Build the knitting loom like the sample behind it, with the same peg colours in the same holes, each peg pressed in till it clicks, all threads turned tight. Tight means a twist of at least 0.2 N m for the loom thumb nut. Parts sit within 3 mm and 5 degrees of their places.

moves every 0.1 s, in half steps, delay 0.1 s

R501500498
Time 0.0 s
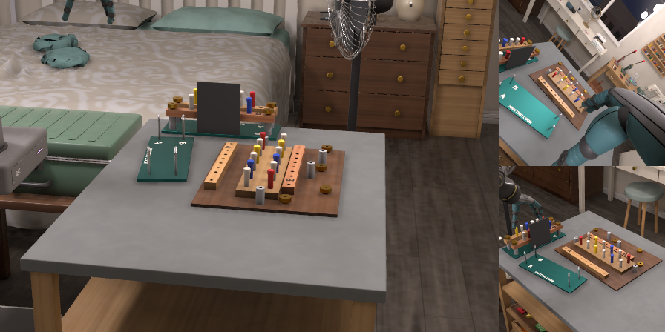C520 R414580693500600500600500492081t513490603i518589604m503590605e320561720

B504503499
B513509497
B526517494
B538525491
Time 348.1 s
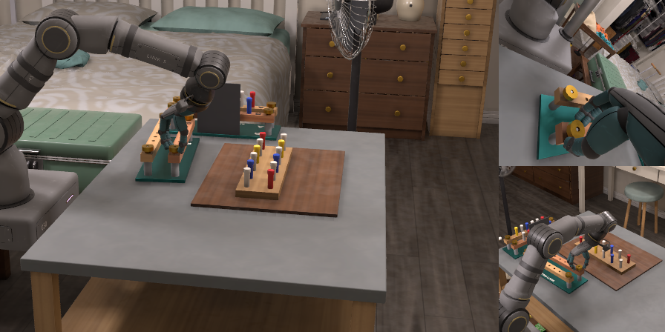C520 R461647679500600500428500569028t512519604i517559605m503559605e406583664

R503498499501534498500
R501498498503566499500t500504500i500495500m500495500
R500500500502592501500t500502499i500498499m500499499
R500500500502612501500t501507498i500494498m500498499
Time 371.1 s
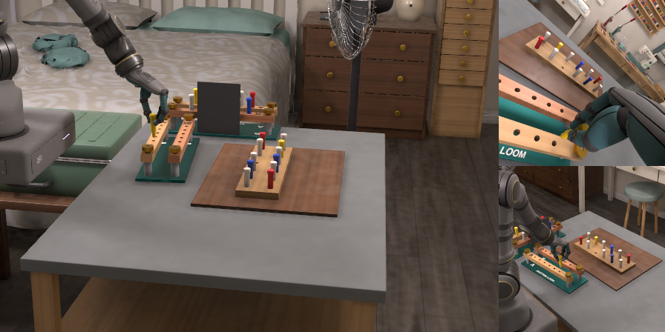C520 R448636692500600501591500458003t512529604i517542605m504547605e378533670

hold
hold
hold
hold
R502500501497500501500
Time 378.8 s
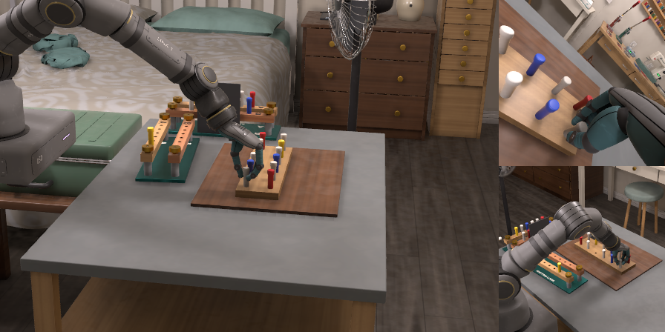C520 R501653657500600500594500466007t513527604i518548605m504546605e414562642

R498496499t500503499i500498499m500499499
R498478499t501508497i500497498m500498498
R497458501t501511497i499497498
R488438510t501508498
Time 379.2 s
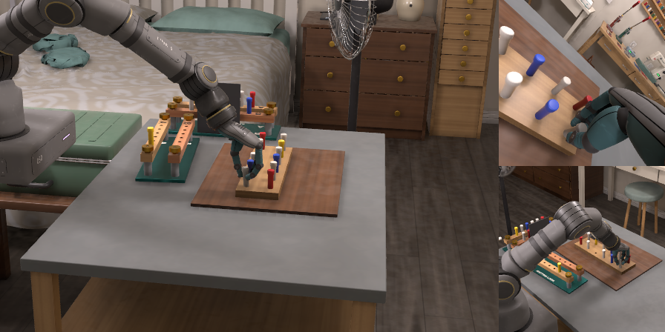C520 R501653657500600499594500466006t513527604i518546605m504546605e414562642

R472432520e464456505
R447442541t500506499m500497499e455446514
R424458559e450440525
R406474574e448438537
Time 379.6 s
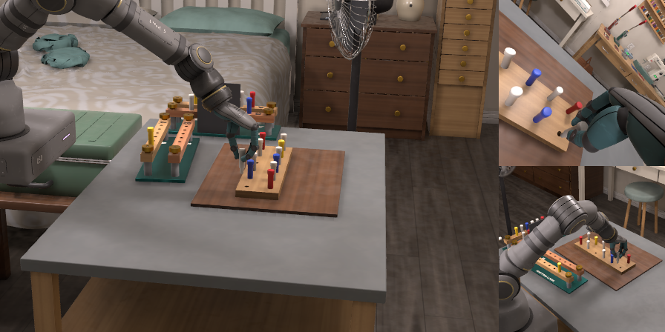C520 R497643660500600500594500466005t513529604i517547605m503546605e409555643

R398482581t500508498i500494498e449440544
R394488584t500509497e449444549
R394490584i500493497m501496498e448450550
R391490585t500510496i500492497m501495498e447456554
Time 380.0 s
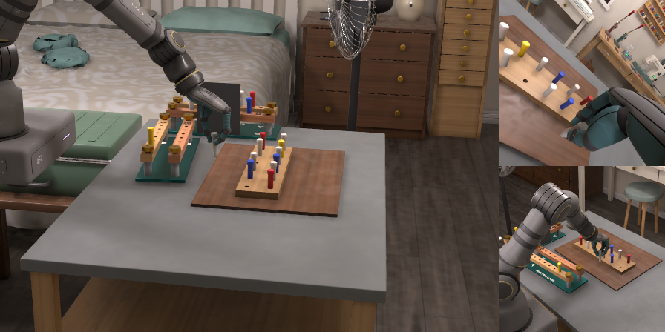C520 R482639672500600499594500466005t513529604i518547605m503546605e400545650

R391490585t500510497
R394490584i499493498m500495498
R398490581
R409494571
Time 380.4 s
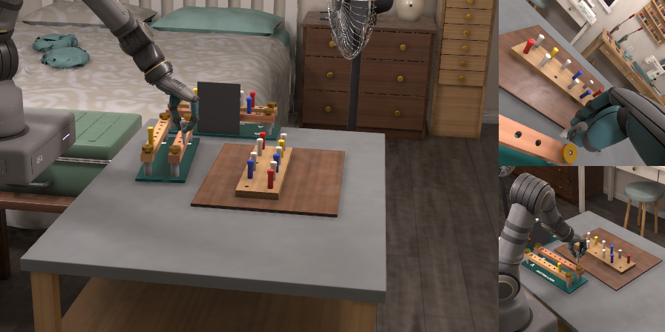C520 R464637687500600499594500466004t513529604i518546605m504545605e391538659

R424496560500502500500
R443500543
R460504532t499507498i500496499m500497499
R475506519
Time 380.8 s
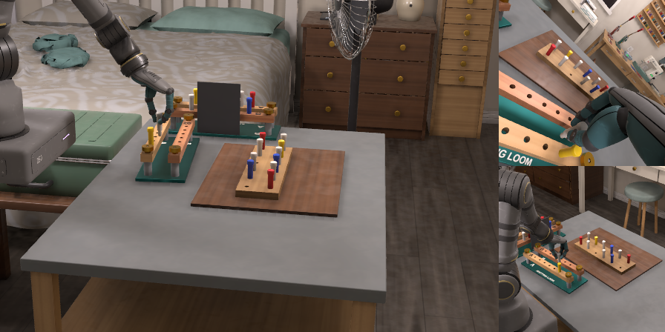C520 R450636698501600499594499466004t513529604i518546605m503545605e383534667

R486508511i500496498
Ri499495498m501496498
hold
hold
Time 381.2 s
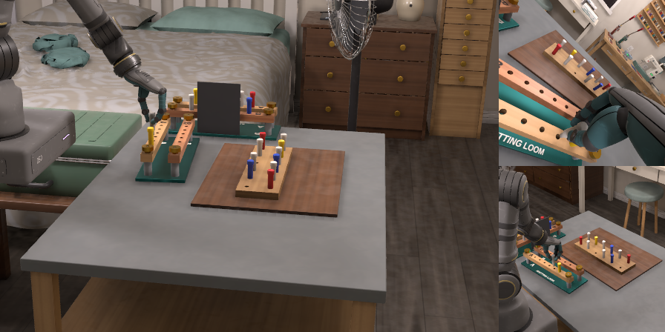C520 R447637700500600499594500465004t513529604i518546605m503546606e383534668

hold
R504500497
R504500495
R504504495
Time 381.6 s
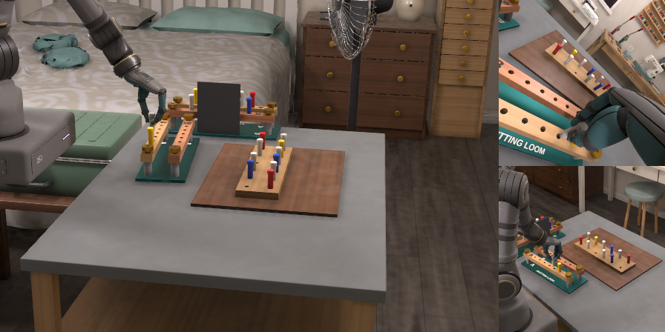C520 R447638700500600499594500466005t513529604i518546605m504545606e383534668

R503508495
R502510496
R501512498
R500512500
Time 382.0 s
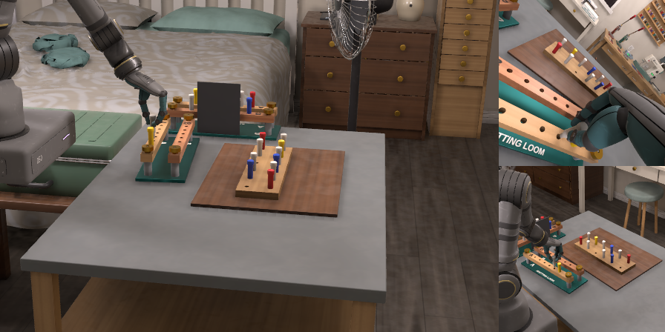C520 R447639700500600500594500465005t513529604i518546605m504545606e385535667

R500512500
R501512498
R501512498
hold
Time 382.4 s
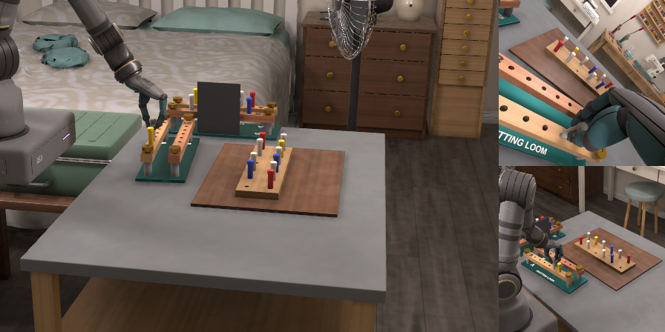C520 R447641700500600499594500465005t513529604i518546605m504545606e388536666

R501506498
Rt501509497m500496498
Rt501510497i500495498m500495498
Rt501511497i500494498
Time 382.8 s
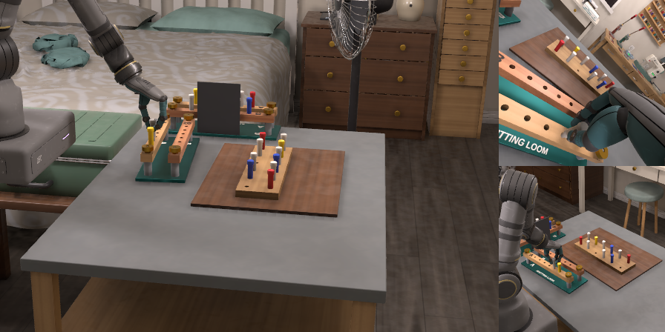C520 R447641700500600499594500466004t513529604i518546605m504545605e389536666

hold
R501504498t501513496i499493497
R501508498t501515494i499491496m500494497
R500514500m500493497
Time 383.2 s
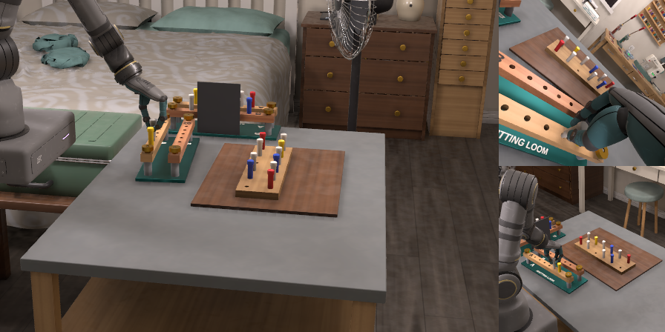C520 R447642700500600499594500466003t513529604i518545605m504545605e389536666

R500520500t501515494
R499524502
R500522500
R498524499e530516488
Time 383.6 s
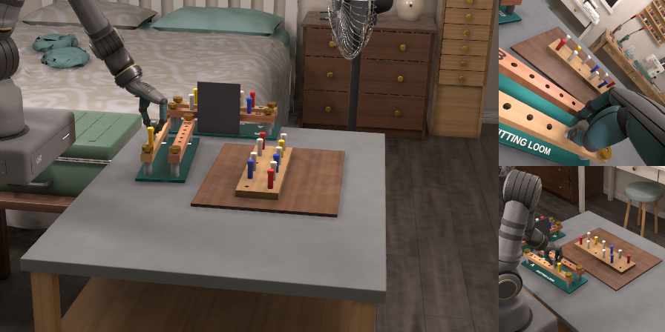C520 R447643700501600499594499466002t513530604i519545605m503544605e392537665

hold
hold
hold
R501512498
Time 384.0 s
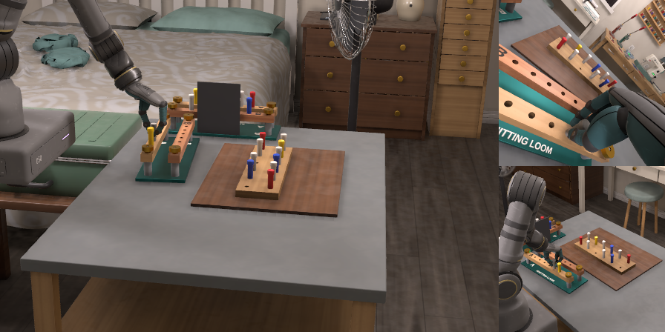C520 R447645700501600499594499465002t513531603i519545605m503544605e394539664

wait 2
R500510500t500507498i499495498m501497499
R500508500t500501500i500500501m500500501
R500506500t500499500i500501500m500501500
R500504500t500499500i500502500m500502500
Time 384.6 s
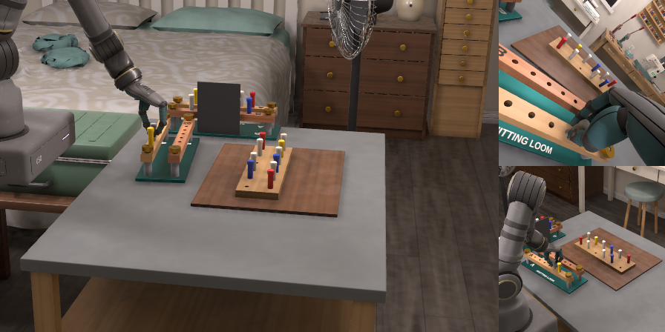C520 R447645700500600499594499465003t513530604i519547606m503545606e394539664

R500498500t500498500i500502499m500503500
R500496500t500498500i500503500m500503500
R503494499t500491500i500511500m500514500
R503490499t500490500i499513500m500516499
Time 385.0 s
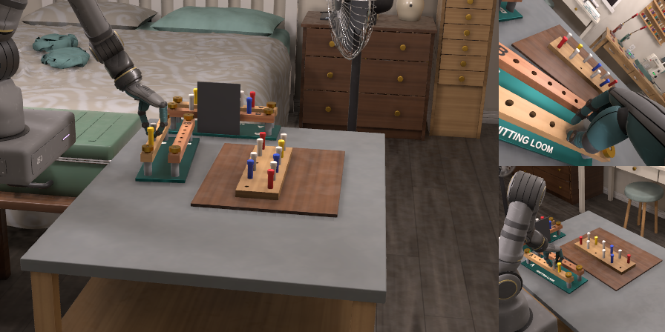C520 R447645700500600499594500466009t513527604i519549605m503548605e394539664

R504472497t500493501i499509500m501513500
R504452495m501504500
R513430491m501499500
R526420484m500498500
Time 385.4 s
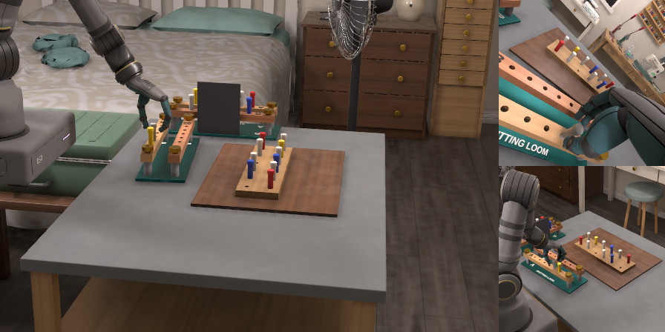C520 R448640700500600499594500465029t513519605i518560605m503562605e390537665

R549428473
R570446461502498501500
R594470448
R609486438
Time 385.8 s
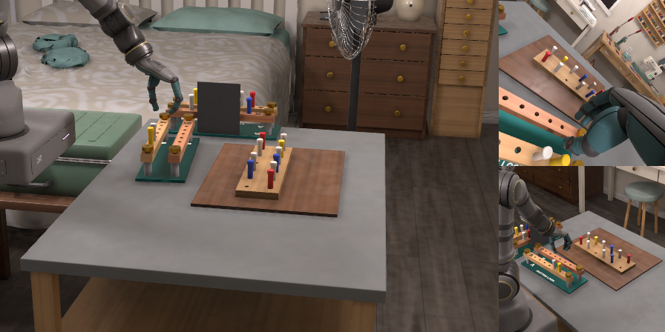C520 R456629696500600500594500466028t513519605i518560605m503560605e378533669

R618498433e590538422
R618502431e587544427
R619504429e583550436
R619502429e576554446
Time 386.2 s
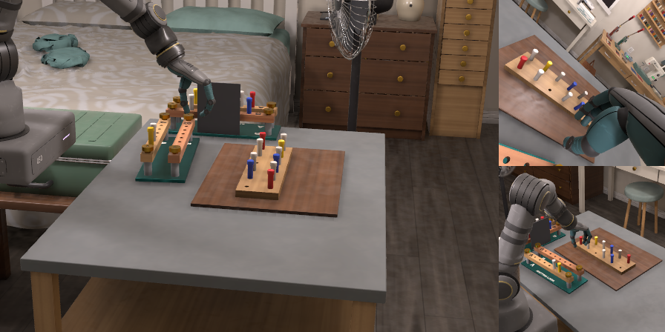C520 R475628685499600500594501466028t513519605i518560605m503560605e391538658

R616504432
R610508436
R596526445
R578546454
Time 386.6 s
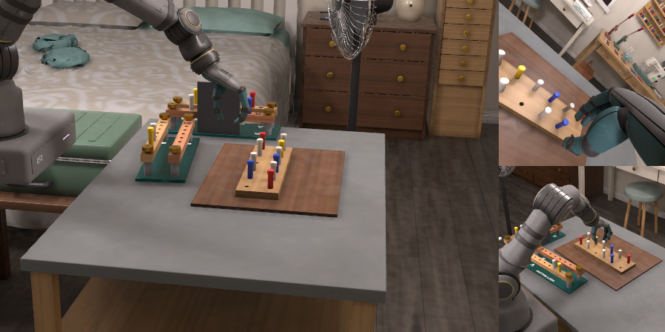C520 R493629674499600500594501466028t513519605i518560605m503560605e403547649

R555566469
R534574481
R518566491e531538495
R509552495
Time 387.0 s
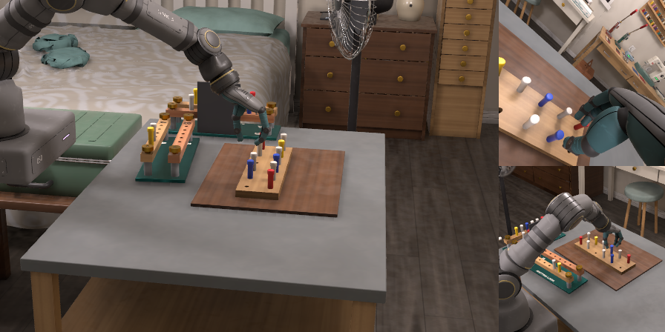C520 R502639669499600500594501466028t513519605i518560605m503560605e412556647

R503534499
R500522500
hold
hold
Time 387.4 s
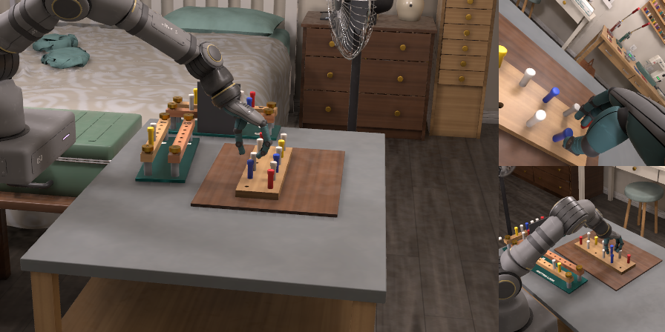C520 R503645669500600500594500466028t513519605i518560605m503560605e415560647

hold
hold
R500510500t500506500i500495500m500495500
R498522499
R498534499t500506500i500495500m500495500
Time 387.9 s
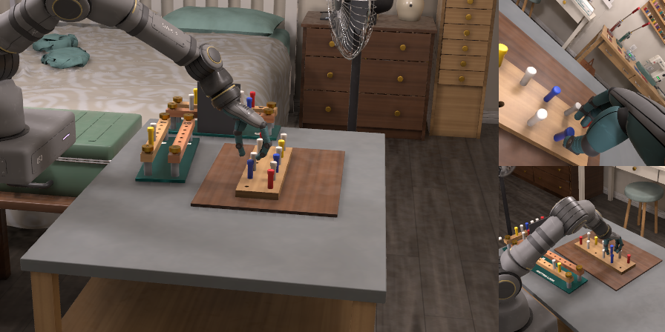C520 R503646669500600500594500466024t513521605i518558605m503558605e415560647

R498538499t499505500i500495500m500495500
R500534500t499505500i500495500m500495500
R500524500t500505500i500495500m500495500
R501512498t500506500i500495500m500495500
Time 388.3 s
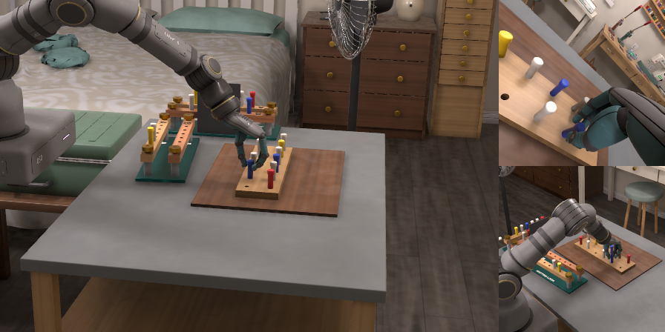C520 R503652669500600500594500466012t512528605i518552605m503552605e417563647

Rt500506500i500495500m500495500
Rt500501500i500494500m500495500
Rt500505498i500498499m500499499
Rt501509497i499496498m500499499
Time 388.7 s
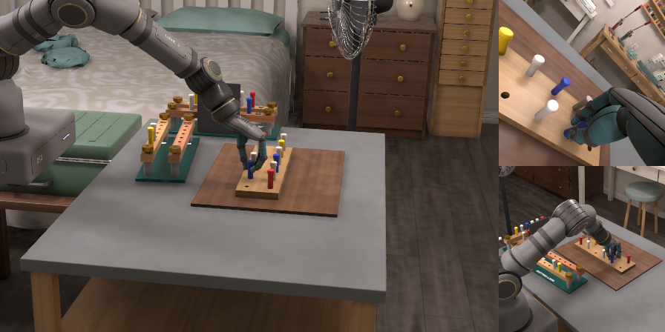C520 R503653669500600500594500466006t513530606i518547606m503548606e418563647

Rt501514495i499495497m500498498
hold
R498498499t500508497i500496498
R498480499t500507498
